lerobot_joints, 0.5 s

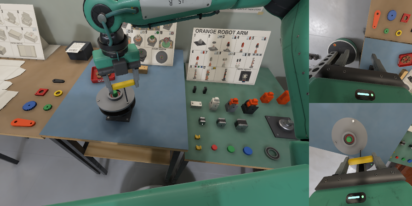R joints 118 13 -99 105 -64 82 74, 458 45 189, 1 0 -100, 23 -97 0, 71. L joints 108 79 -77 123 111 -113 -57, 401 398 236, 0 0 -100, 96 -27 0, 70. Torso joints 501. Base. Camera 130 -8 487, 63 -9 -77, -14 -99 0
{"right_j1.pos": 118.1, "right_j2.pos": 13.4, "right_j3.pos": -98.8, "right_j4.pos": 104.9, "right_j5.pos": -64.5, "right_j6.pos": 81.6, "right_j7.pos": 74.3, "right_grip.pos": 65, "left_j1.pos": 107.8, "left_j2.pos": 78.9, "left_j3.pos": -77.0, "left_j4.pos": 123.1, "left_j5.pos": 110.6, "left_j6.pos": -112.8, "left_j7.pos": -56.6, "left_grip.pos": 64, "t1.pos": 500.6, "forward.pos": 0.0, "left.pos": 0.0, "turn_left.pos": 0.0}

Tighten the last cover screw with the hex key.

{"right_j1.pos": 110.8, "right_j2.pos": 13.9, "right_j3.pos": -90.9, "right_j4.pos": 104.7, "right_j5.pos": -70.1, "right_j6.pos": 88.9, "right_j7.pos": 9.6, "right_grip.pos": 56, "left_j1.pos": 107.9, "left_j2.pos": 78.8, "left_j3.pos": -76.9, "left_j4.pos": 123.0, "left_j5.pos": 110.7, "left_j6.pos": -113.0, "left_j7.pos": -56.5, "left_grip.pos": 64, "t1.pos": 499.0, "forward.pos": 0.0, "left.pos": 0.0, "turn_left.pos": 0.0}
